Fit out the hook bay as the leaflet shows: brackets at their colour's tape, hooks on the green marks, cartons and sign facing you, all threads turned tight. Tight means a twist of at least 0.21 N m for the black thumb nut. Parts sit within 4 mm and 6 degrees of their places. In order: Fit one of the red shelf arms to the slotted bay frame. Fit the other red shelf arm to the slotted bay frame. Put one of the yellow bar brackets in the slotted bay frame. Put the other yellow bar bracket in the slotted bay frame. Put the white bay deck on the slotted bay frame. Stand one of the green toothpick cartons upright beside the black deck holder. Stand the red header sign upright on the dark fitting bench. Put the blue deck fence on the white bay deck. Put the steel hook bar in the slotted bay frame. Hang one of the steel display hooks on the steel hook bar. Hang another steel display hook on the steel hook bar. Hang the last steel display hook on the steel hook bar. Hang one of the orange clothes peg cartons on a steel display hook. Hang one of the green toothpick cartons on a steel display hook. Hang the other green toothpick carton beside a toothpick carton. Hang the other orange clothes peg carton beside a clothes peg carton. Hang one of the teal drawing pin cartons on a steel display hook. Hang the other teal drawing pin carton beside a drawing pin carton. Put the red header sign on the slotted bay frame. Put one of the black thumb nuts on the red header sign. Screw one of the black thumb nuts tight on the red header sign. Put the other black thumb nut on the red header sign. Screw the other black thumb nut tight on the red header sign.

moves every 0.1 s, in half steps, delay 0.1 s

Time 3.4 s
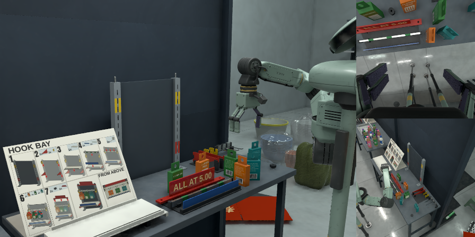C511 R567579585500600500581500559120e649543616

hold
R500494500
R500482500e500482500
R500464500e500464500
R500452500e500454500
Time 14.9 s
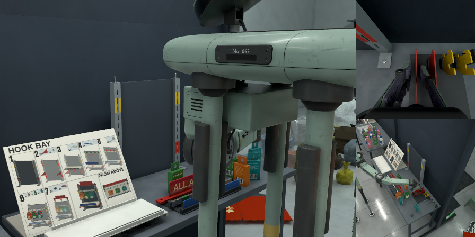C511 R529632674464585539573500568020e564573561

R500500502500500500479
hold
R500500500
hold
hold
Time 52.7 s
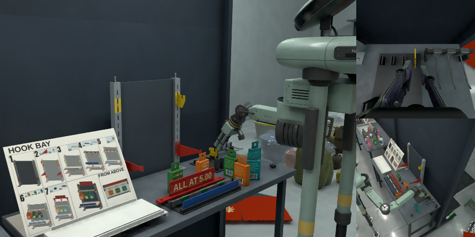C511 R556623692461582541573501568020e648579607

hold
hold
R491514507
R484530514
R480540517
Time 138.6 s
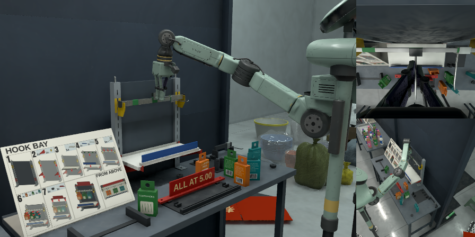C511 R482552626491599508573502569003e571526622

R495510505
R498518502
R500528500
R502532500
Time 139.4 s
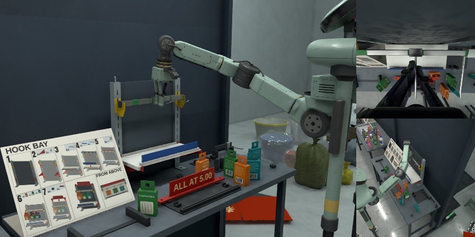C511 R482557626490599508573502569003e572529625

R500504500498500498516
hold
hold
hold
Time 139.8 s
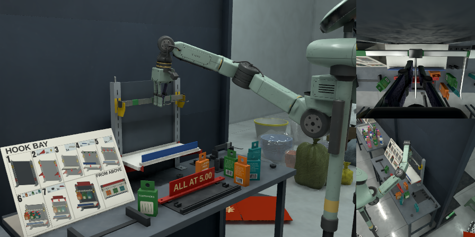C511 R482558626490599508573502569016e572529625

hold
hold
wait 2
R504470497
R510440499
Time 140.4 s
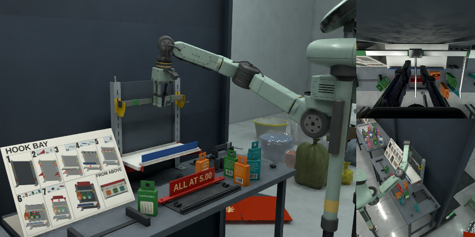C511 R482558626491599507573502569022e572529625

R527424505502500502500
R547430518506500503500
R568454537507500505500
R582482552507500505500
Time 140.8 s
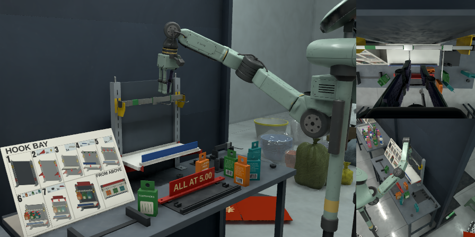C511 R489542629489599510573501569022e576522624

R589506561507502505500
R587522563507502505500
R583534564507500505500
R579544564507500505500
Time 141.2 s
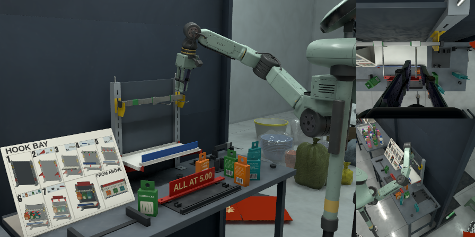C511 R505543640485598516573501568022e597520638

R571552563507500505500
R565558562507500505500
R557564563504502503500
R553572564502502502500
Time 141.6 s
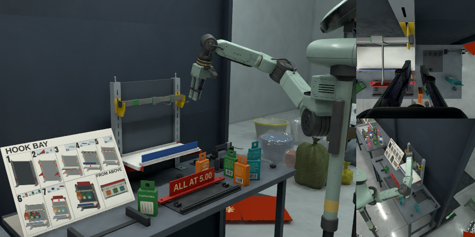C511 R521554653480596521573500568022e618526649

R548576560
R547578562500500500500
R544578561
R544578561
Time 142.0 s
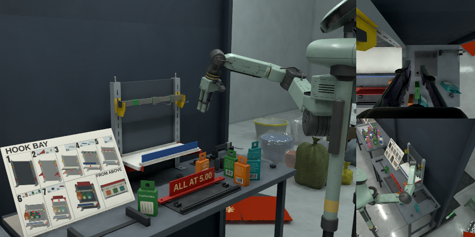C511 R533572669479595523574500568022e632536654

R547576562
R551572562
R555568561
R559566565
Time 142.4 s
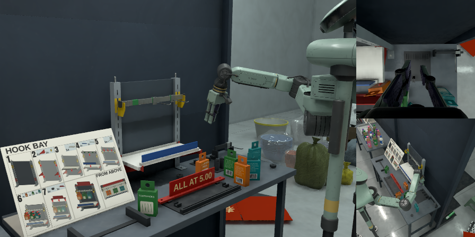C511 R542586680479595522574500568022e643546656

R561562565
R563560562
R565560564
R565558564
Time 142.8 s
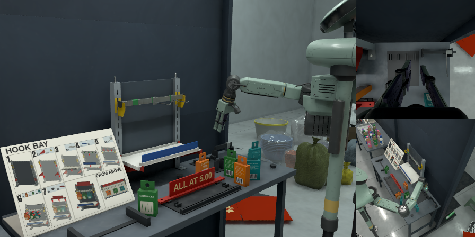C511 R557602696479595522574500568022e654555656

R567558564
R569556561e535540491
R567554562
R562552558
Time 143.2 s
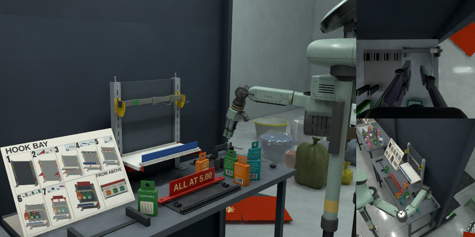C511 R571614710479595522574501568022e663563654

R548540544
R534528530
R516514514
R505504505
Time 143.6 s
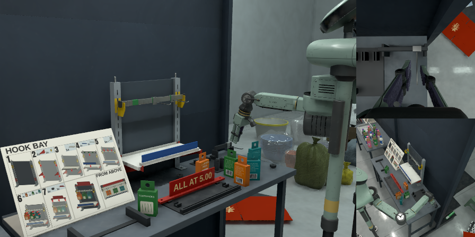C511 R580622718479595522574501568022e667568653

hold
hold
hold
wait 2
R497518504
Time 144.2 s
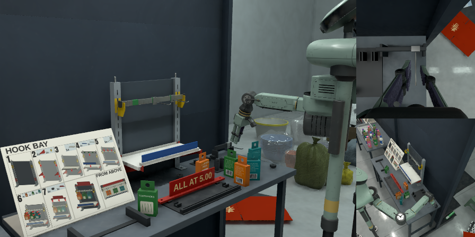C511 R581622718479595523574500568022e667568652

R493534509502498502500
R489544510
R491542509
R493536509
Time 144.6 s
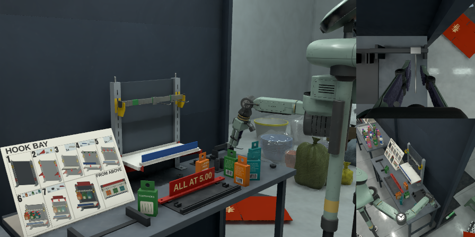C511 R579629720478595523573500568022e666571653

R495526507
R496514503
R498504500
hold
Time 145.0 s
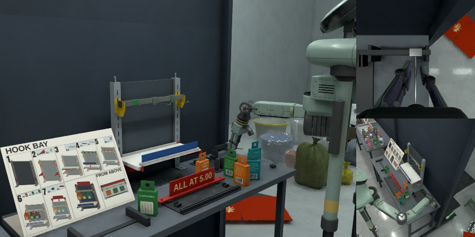C511 R578634721478595523573500568022e664574653

hold
R500500500500500500478
hold
hold
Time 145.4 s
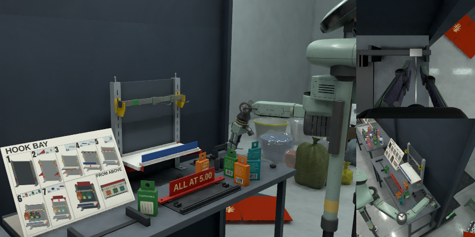C511 R578634721478595523573500568021e664574653

hold
hold
hold
hold
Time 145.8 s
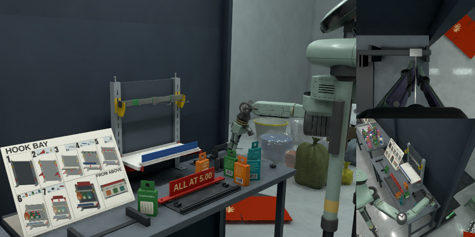C511 R578634721478595523573500568003e664574653

hold
R502476500
R500450500
R500424498
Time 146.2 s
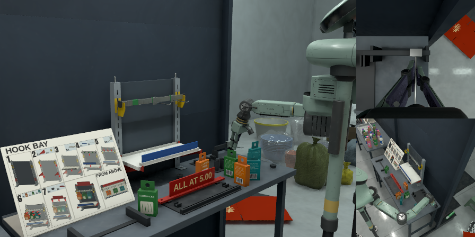C511 R578633721478595523573500568003e664573653

R496410497
R490400487e492456503
R483396478
R476400469
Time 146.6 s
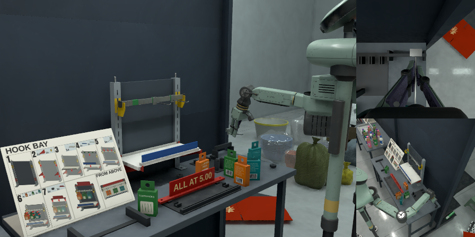C511 R577611719478595523573500568003e664565654

R471406462
R463412452498500498500
R456416445
R452424440
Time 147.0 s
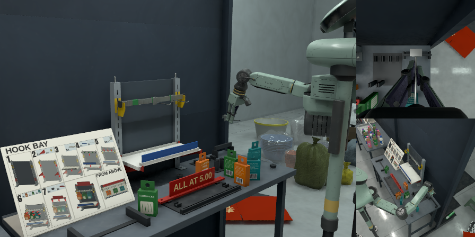C511 R570591710478595523573500568003e661553654

R449428436
R447436432
R444440429
R442444425
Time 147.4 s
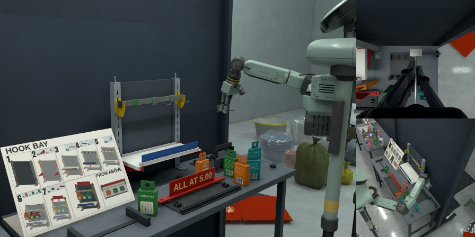C511 R559576696479595523573500568003e655544653

R442446425498500498500
R439450423
R437452424
R437454424
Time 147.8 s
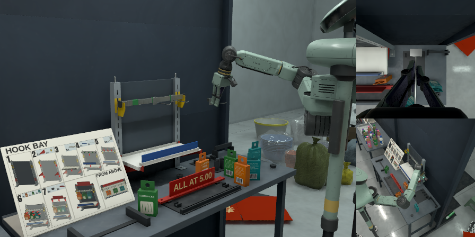C511 R548566682480595522573500568003e645535653

R437454424
R435456424
R434458426498500500500e424486492
R430462427e414496491
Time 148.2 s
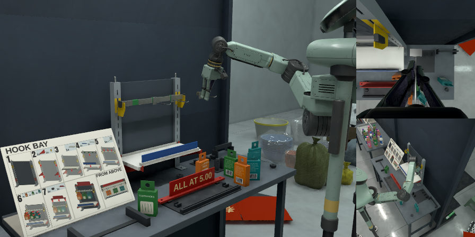C511 R532555663480595522573500568003e632527650

R426464427e411488484
R426468429
R424470427500500500500
R420476428
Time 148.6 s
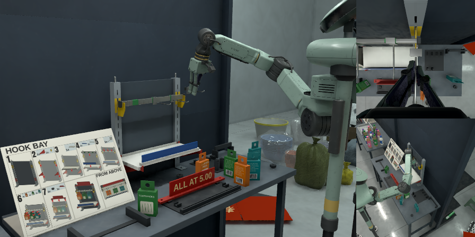C511 R516547647480596521573500568003e614524647

R418482432
R414486431500498500500
R415490435
R413492435
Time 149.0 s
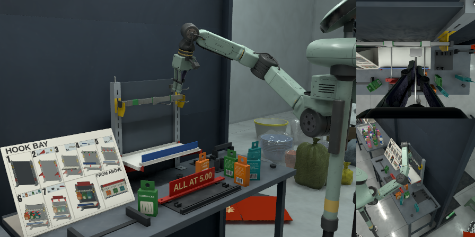C511 R498544632481596520573500569003e594520637

R411496435500500502500
R409502435
R411506439
R413512441
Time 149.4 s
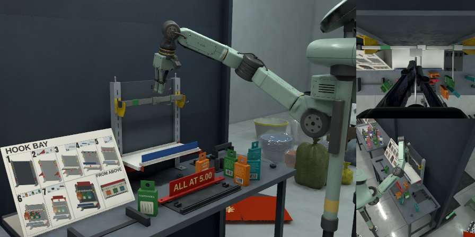C511 R482543620482596520573500568003e575521621

R418520444
R440526462
R463526479
R483518492
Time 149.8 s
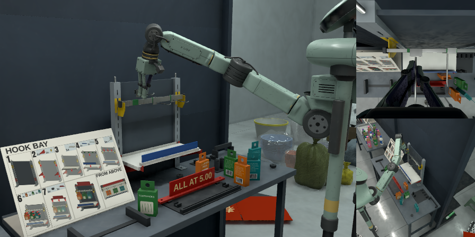C511 R465547608481596520573500568003e559525602

hold
R500500502500500500500
R500500502
hold
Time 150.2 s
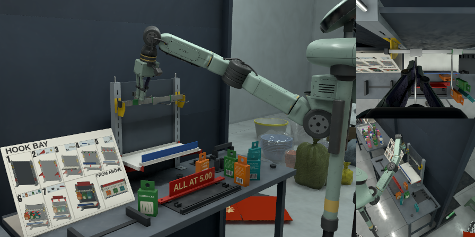C511 R463549607481596520573500569003e558526601

hold
hold
R498508502498498502500
R498516502
R499516504
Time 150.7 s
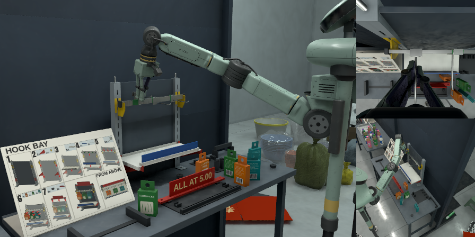C511 R463549607481596520573500569003e558526601

R496510503
R493504507
R493502509
R495508505
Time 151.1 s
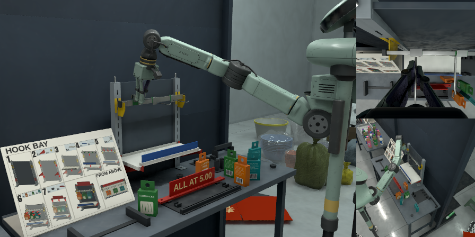C511 R463552608480596519572501569003e558527603

R498516502500500502500
R500528502
R502532502
R500522500
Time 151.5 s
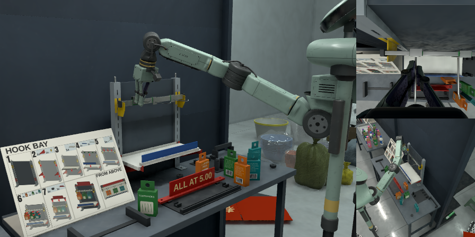C511 R462555609479596519572502569003e559528606

hold
hold
R500504500500500498516
hold
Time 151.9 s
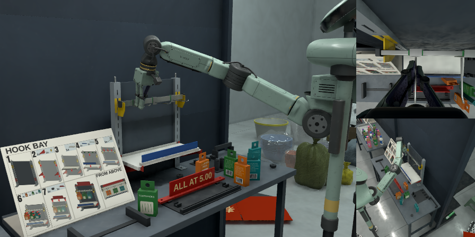C511 R462557609479596519572502569003e560529608

hold
hold
hold
hold
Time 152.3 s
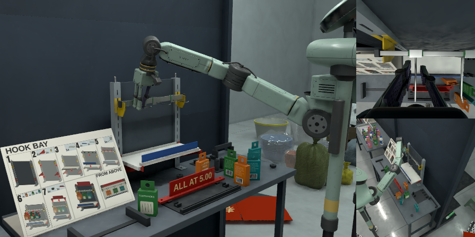C511 R462558609480596519572501569022e559530607

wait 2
R502470498500500500540
R509440495500500500540
R529430492500500500540
R550442493500498500540
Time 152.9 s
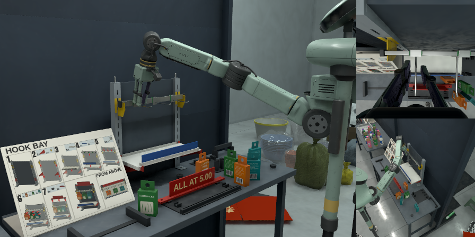C511 R463552608480596519572501569027e559527604

R572470498498498498540
R591500498498498498535
R601526501497498496500
R599542503
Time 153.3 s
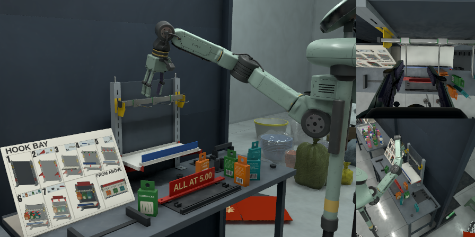C511 R475544607480596518571502570056e571521617

R596556507495498495500
R590564510495498495500
R581572516495498493500
R569580521495498493500
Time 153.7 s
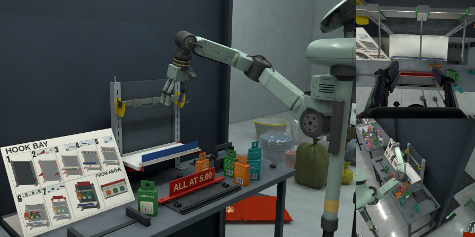C511 R498555608481597517570501571078e588523634

R554588527495498495500
R543594533495498495500
R539600533497498494500
R538600531497496494500
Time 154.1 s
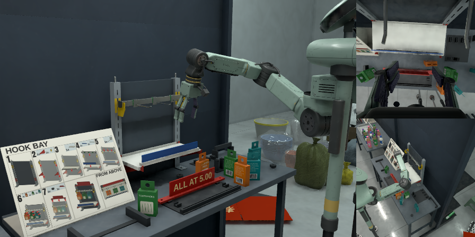C511 R510573614484598514569501572078e599531645

R544592526
R555588523497498496500
R563584520
R563578516498498498500
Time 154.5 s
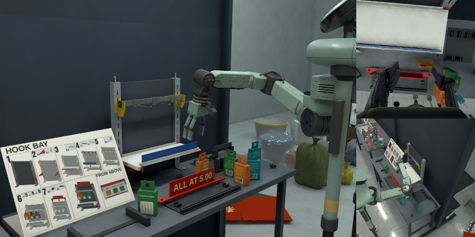C511 R520594620486598513567500574078e609541653

R550562512e547538518
R533544508
R516522502
hold
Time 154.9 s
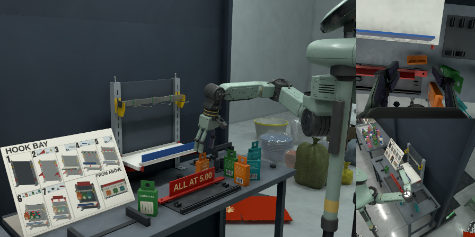C511 R531608623487598512567500575078e619549657

R500500500
hold
hold
hold
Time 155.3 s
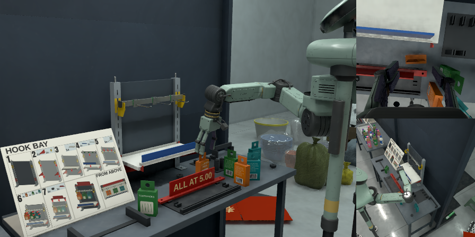C511 R531609623487598512567500574078e620549657

R499520504500498500500
R495540509500496500500
R493550509
R493552507500498500500
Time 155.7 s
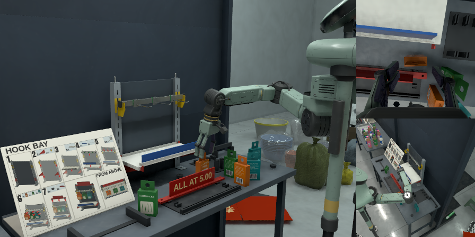C511 R531614624487599511566500576078e620551657

R495548507
R497544506
R497536504
R496528503
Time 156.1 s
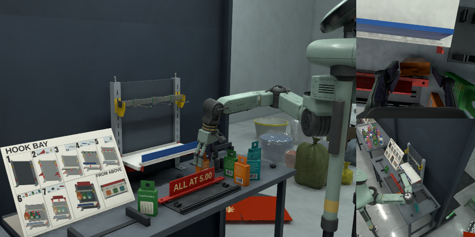C511 R529624625487599511565500576078e618556658

R496516501
R498506500
hold
hold
R500500500500500500483
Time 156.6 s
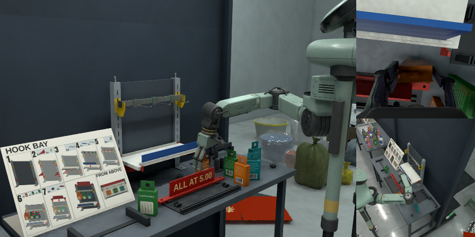C511 R529627625487599511565500576078e618558658

hold
hold
hold
hold
